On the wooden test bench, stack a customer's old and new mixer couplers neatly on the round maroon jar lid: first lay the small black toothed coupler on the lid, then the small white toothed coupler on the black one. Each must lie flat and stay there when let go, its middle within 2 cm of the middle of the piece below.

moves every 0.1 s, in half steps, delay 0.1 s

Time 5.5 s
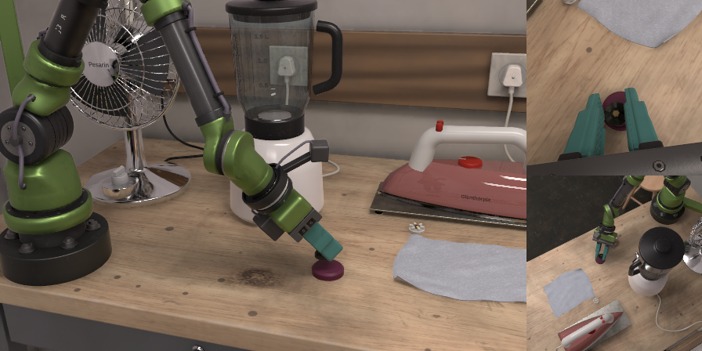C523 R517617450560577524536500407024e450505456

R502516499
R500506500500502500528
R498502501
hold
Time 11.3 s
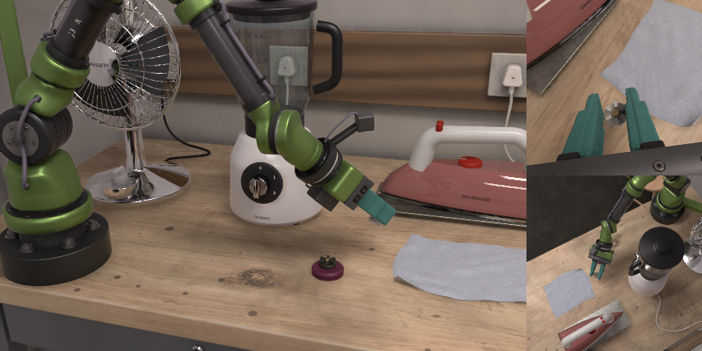C523 R534608459570568522530500405026e450505461

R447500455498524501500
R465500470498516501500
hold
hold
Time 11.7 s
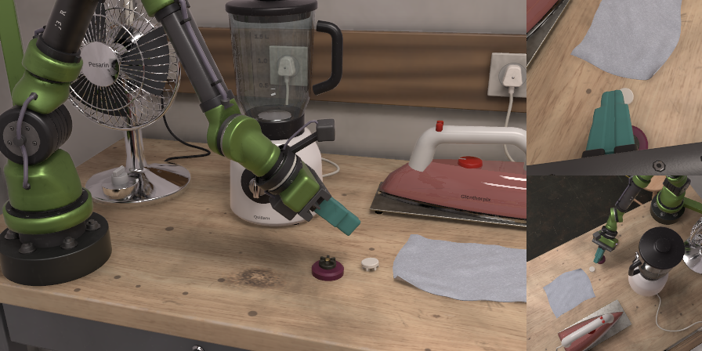C523 R524608451572568511515500401000e445502462

hold
R506506499501502495540
R512510497503506486540
R520516495504508479540
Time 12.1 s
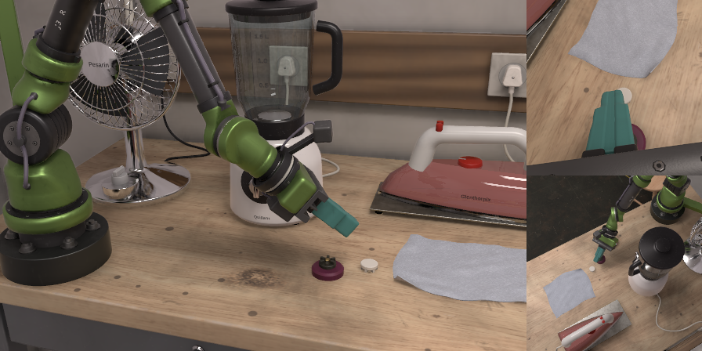C523 R525609451574566511514500401000e448504462

R525518494502510476540
R522514494501508478540
R516510495501506486540
R508504498500504493540
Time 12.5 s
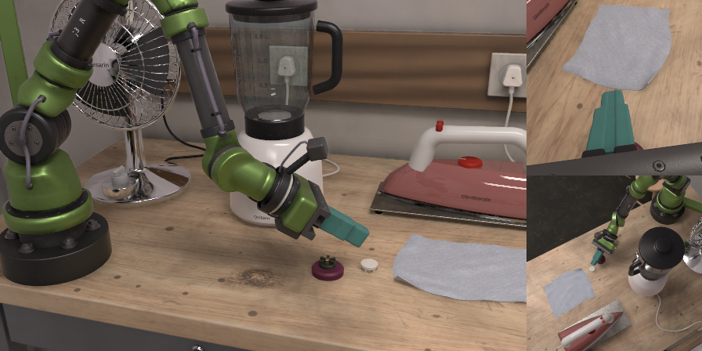C523 R529612450584553507508500400009e457510463

R502502499501502497536
hold
R500500500
hold
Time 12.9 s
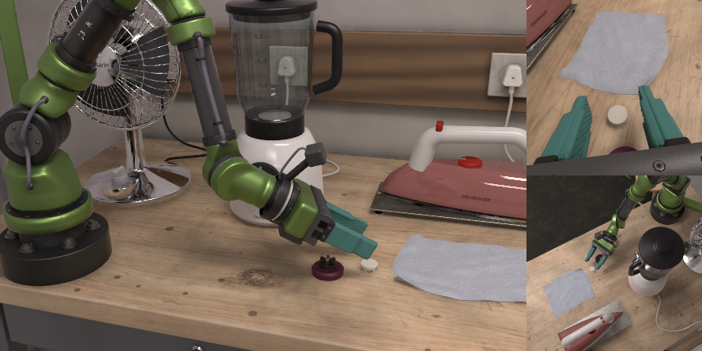C523 R530612449585552506507500400052e458510463

hold
R505514501
R511528503
R509532504
R507530503
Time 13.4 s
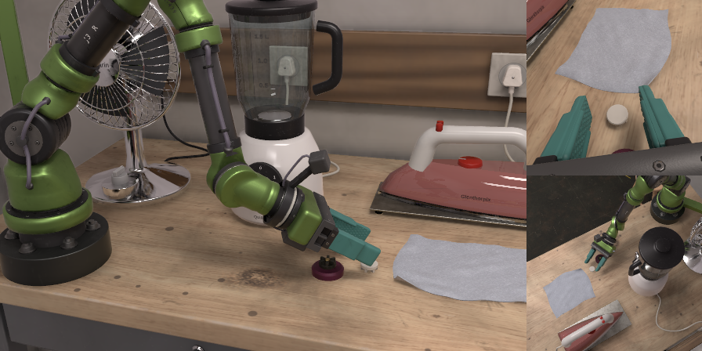C523 R531617450585552506507500400052e462514464

R503524501
R500520500500500500460
R500512500500500500460
R500504500500500500460
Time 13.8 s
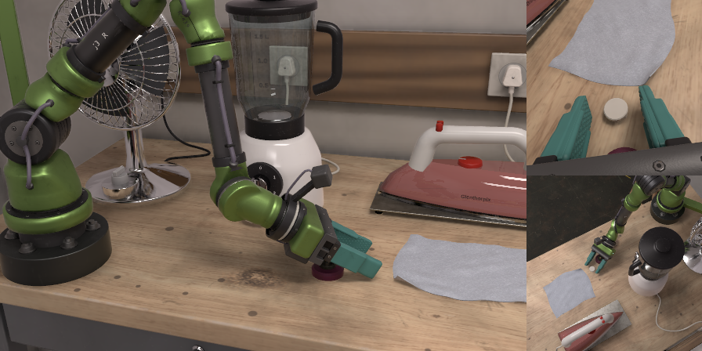C523 R532621450585552506507500400052e466517464

hold
R500500500500500500460
R500500500500500500465
hold
